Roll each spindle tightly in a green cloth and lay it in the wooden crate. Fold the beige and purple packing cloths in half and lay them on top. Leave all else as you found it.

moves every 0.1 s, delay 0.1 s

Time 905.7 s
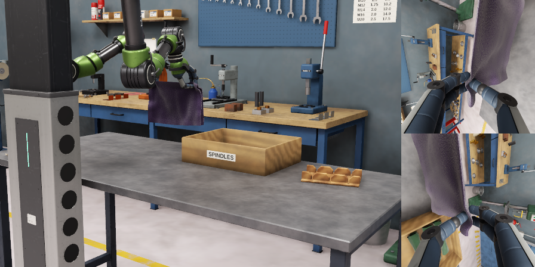C510 R494539786546564561538423552001t500491645i512509646m488509647e450523685 L450539818546564561462577448000t500510644i512496646m488495647e368523745

B500451500
L501499497 B499444500
B499439500
B499435500
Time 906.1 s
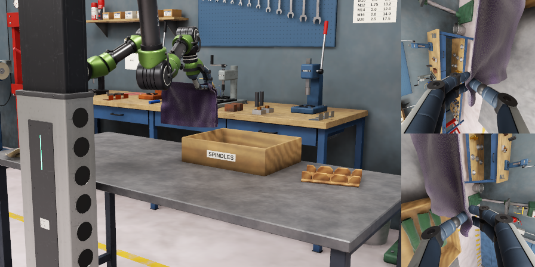C510 R510539774546564561538423552001t500491645i512509646m488509647e465523673 L467539806546564561462577448000t500510644i512496646m488495647e384523734

R499499499 B500433500
B500432500
B500432500
B500434499
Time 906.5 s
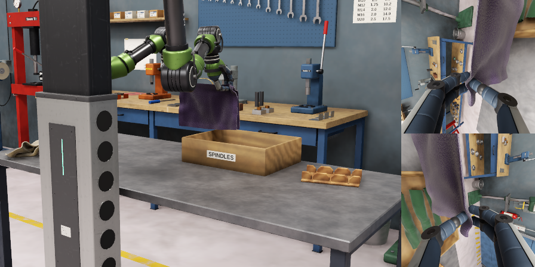C510 R532539757546564561538423552001t500491645i512509646m488509647e487523657 L488539789546564561462577448000t500510644i512496646m488495647e405523717

B500437499
B499441500
B499447500
B500455500
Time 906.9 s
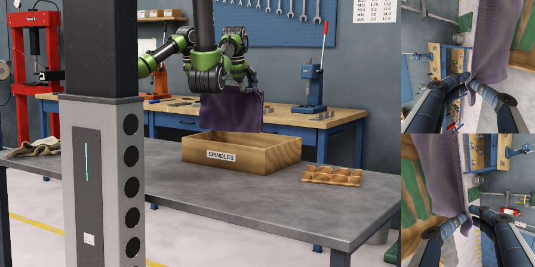C510 R554539741546564561539423551001t500491645i512509646m488509647e508523641 L510539773546564561462577448000t500510644i512496646m488495647e426523702

B500463500
B500471500
B500481500
B500491500
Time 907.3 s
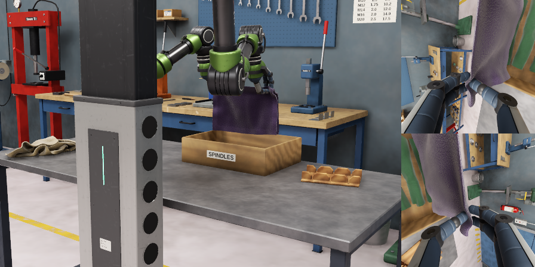C510 R566539731546564561539423551001t500491645i512509646m488509647e521523632 L523539763546564561461577448000t500510644i512496646m488495647e439523692

hold
hold
hold
hold
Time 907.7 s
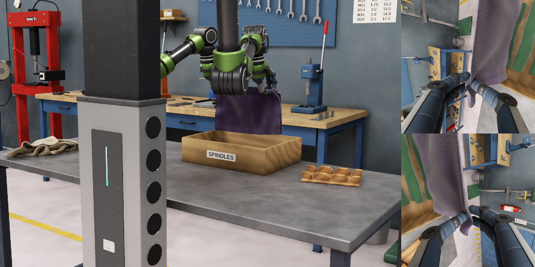C510 R568539730546564561538423552001t500491645i512509646m488509647e522523630 L524539763546564561462577448000t500510644i512496646m488495647e441523691

hold
hold
hold
hold
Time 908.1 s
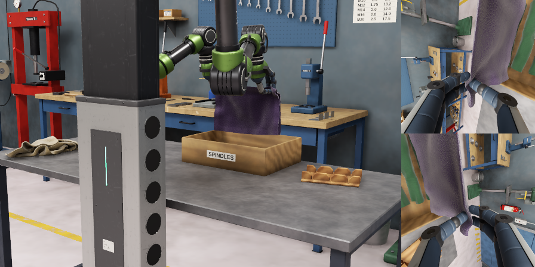C510 R568539730546564561538423552001t500491645i512509646m488509647e522523630 L524539763546564561462577448000t500510644i512496646m488495647e441523691

hold
hold
hold
hold
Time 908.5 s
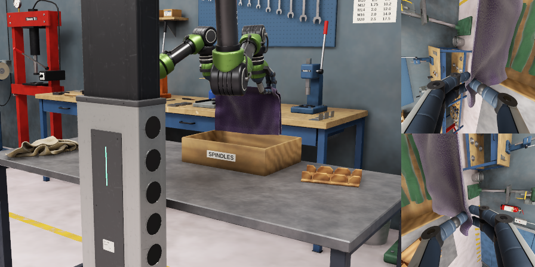C510 R568539730546564561538423552001t500491645i512509646m488509647e522523630 L524539763546564561462577448000t500510644i512496646m488495647e441523691

hold
hold
hold
hold
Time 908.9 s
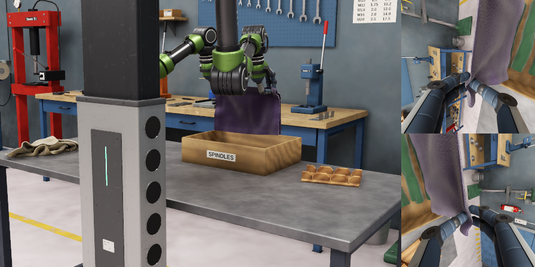C510 R568539730546564561538423552001t500491645i512509646m488509647e522523630 L524539763546564561462577448000t500510644i512496646m488495647e441523691

hold
hold
hold
hold
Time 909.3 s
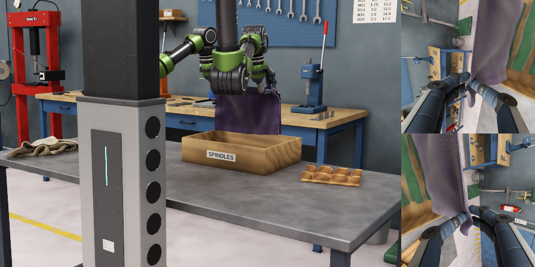C510 R568539730546564561538423552001t500491645i512509646m488509647e522523630 L524539763546564561462577448000t500510644i512496646m488495647e441523691

hold
hold
hold
hold
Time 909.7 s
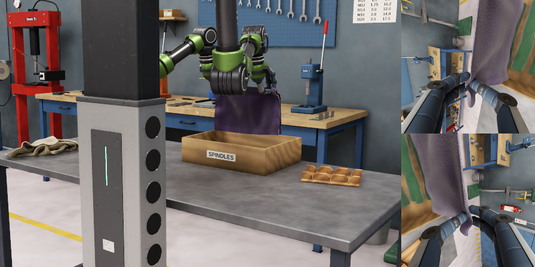C510 R568539730546564561538423552001t500491645i512509646m488509647e522523630 L524539763546564561462577448000t500510644i512496646m488495647e441523691

R501501501 L501501501
R503503503 L503503503
R506506506499500500500 L506506506499500501500
R508508509499500501500 L508508509
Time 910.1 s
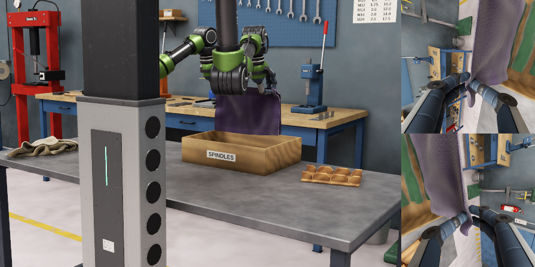C510 R568540731546564561538423552001t500491645i512509646m488509647e522523631 L525540763546564561462577448000t500510644i512496646m488495647e441523691

R510510511498500501500 L510510511498500501500
R511511513 L511511513498500501500
R512512513498500501500 L511512513
R512512513 L511513514498500501500
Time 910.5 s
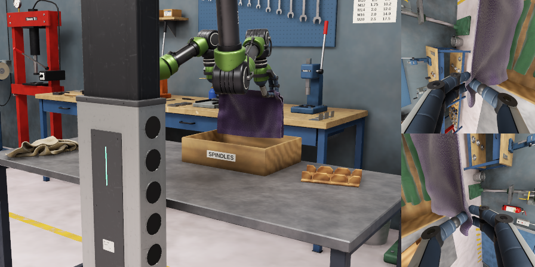C510 R572544735545566560539425553001t500491645i512509646m488509646e524523634 L528543767545566560461575447000t500510644i512496646m488495647e445523694

R512512513498500502500 L511513513498500501500
R512512513 L512513513498500502500
R512513513498499502500 L512513513
R511514512 L511514512498500502500
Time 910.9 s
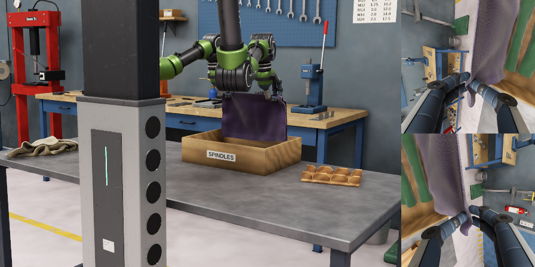C510 R576548740544568559541427554001t500491645i512509646m488509646e527521639 L532548772544568558459573445000t500510644i512496646m488495647e449521697

R509517509498499502500 L508516509498499502500
R505519506497500502500 L505518506497499502500
R503519503497500502500 L502519503497500502500
R501518501497500502500 L501519502497500502500
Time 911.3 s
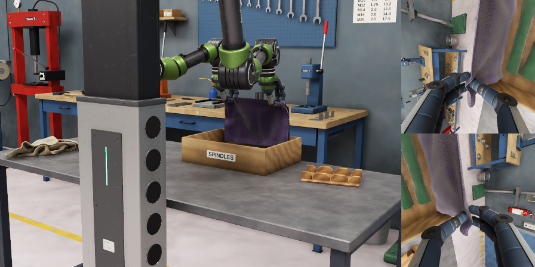C510 R579554743542570557542429557001t500491645i512509646m488509646e529520643 L535554775542571557458571443000t500510644i512496646m488495647e453520700

R500515500 L500515501
R500511500498500501500 L500511500498500501500
R500506500 L499506500
L499503499
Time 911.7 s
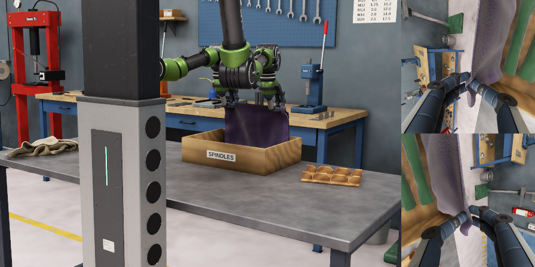C510 R579559743541573555543431559001t500491645i512509646m488509646e529519644 L536559775541573555457568441000t500510644i512496646m488495647e454519701

hold
hold
hold
hold
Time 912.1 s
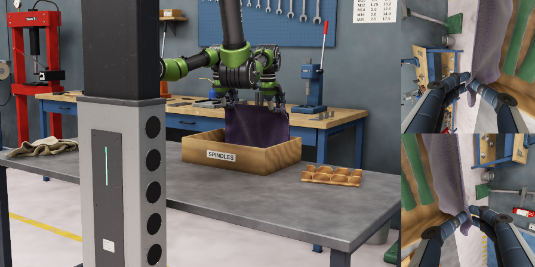C510 R579559744541573555543432559001t500491645i512509646m488509646e530519645 L536559775541573554457568441000t500510644i512496646m488495647e454519702

hold
hold
hold
hold
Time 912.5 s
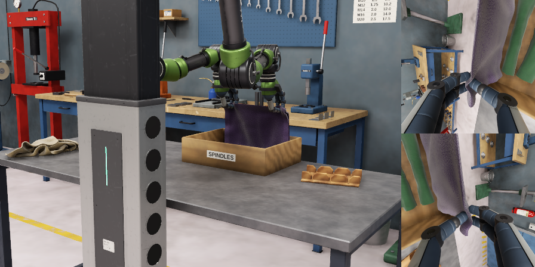C510 R579559744541573555543432559001t500491645i512509646m488509646e530519645 L536559775541573554457568441000t500510644i512496646m488495647e454519702

hold
hold
hold
hold
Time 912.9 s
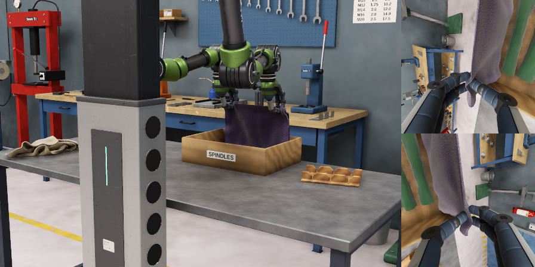C510 R579559744541573555543432559001t500491645i512509646m488509646e530519645 L536559775541573554457568441000t500510644i512496646m488495647e454519702

hold
hold
hold
hold
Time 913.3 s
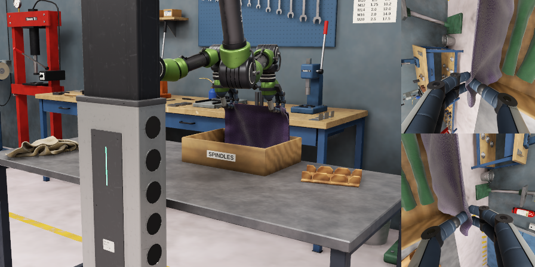C510 R579559744541573555543432559001t500491645i512509646m488509646e530519645 L536559775541573554457568441000t500510644i512496646m488495647e454519702

hold
hold
hold
R497501496500500501500 L497501497
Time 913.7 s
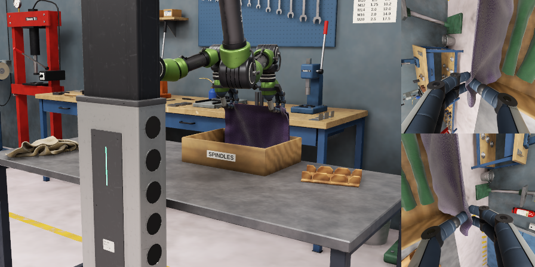C510 R579559744541573555543432559001t500491645i512509646m488509646e530519645 L536559775541573554457568441000t500510644i512496646m488495647e454519702

R495503494 L495502494500500501500
R493506489499500501500 L492505490499500501500
R491507487498500501500 L490507487
R488510483 L488510484498500501500
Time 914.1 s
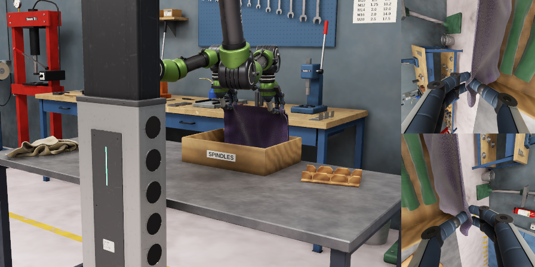C510 R578561742540574554544432559001t500491645i512509646m488509646e529520643 L534561774540574554456567441000t500510644i512496646m488495647e453520701

R486511482498500502500 L487511482498500502500
R486513481498500502500 L486512481498500502500
R486513481497500502500 L486513481497500502500
R486514481497500502500 L486514481
